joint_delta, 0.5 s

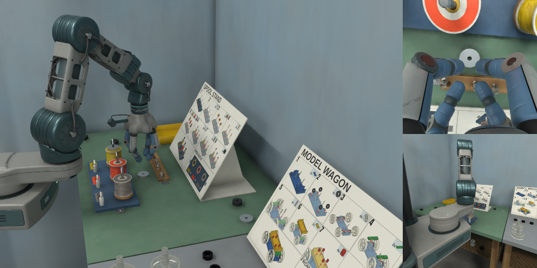R joints -7 -44 13 124 0 42 -14, 424 264 882, 0 1 -100, 42 91 1, 28, tips 0 -24 157, 24 0 157, 0 24 157, -24 0 158. Torso joints 571. Base. Camera 579 -1131 1544, 3 92 -39, 100 -4 0

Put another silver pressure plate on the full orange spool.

R498502583518501399500501t500500500i500500500m500500500r500500500
